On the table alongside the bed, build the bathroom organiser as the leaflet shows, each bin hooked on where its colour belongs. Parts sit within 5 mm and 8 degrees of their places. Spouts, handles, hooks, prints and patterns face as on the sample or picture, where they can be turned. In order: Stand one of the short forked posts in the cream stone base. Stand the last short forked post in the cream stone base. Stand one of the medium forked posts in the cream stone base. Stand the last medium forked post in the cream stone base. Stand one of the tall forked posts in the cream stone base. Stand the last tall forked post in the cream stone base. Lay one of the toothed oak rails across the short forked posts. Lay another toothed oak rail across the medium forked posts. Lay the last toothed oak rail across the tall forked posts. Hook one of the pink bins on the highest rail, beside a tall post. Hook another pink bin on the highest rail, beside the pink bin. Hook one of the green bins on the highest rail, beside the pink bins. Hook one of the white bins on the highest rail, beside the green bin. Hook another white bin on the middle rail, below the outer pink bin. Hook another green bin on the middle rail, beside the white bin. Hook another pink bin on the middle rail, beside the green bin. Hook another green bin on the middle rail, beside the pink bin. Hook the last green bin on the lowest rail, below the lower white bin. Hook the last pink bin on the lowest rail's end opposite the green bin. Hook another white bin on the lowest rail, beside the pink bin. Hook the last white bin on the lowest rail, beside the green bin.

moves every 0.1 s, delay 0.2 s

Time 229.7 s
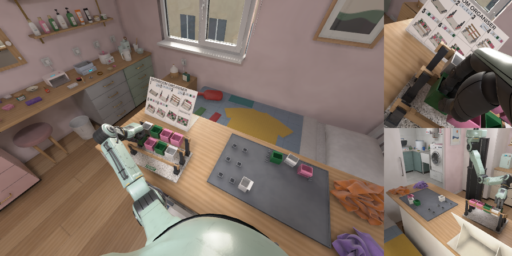C547 R427670392504599512541488590000t520547648i531564650m509564649r486552568e468644294

R500507499
R500505499
hold
hold
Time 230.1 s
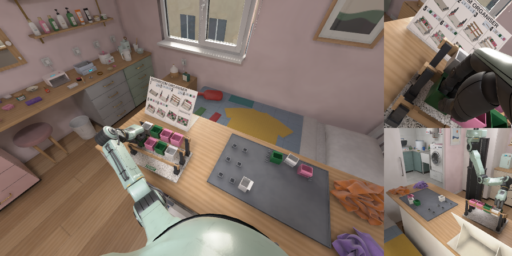C547 R427673392504599512541488590000t520547648i531564650m509564649r486552568e469645293

hold
Rt501506498i499497499m499497499
Rt499500500i500499500m500499500
Rt500499500i500501500m500501500
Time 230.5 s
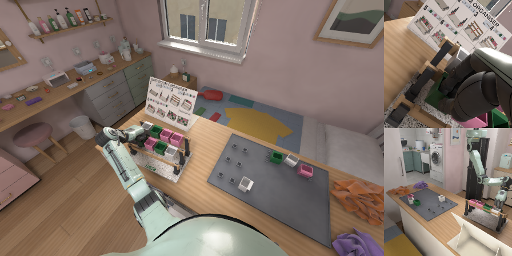C547 R427674392504599512541487590000t520547648i531564650m509564649r486552568e469645293

hold
Rt500499500i500501500m500501500
Ri500502500m500502500
Rt500496500i500504500m500504500
hold
Ri500504500m500504500r500499503
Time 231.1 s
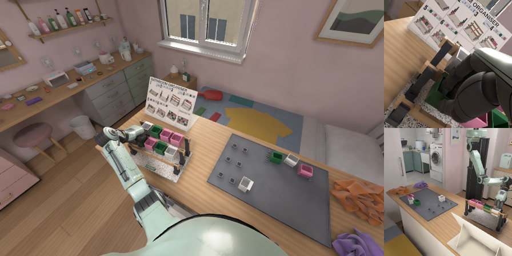C547 R427674392504599512541487590003t520544648i531566650m508566650r486552568e469645293

Rt500499500m500504500r500498504
R500495500i500502500m500504500r500498505
R500486500t500499500m500504500r501499506
R503473497i500501500m500503501r501499506
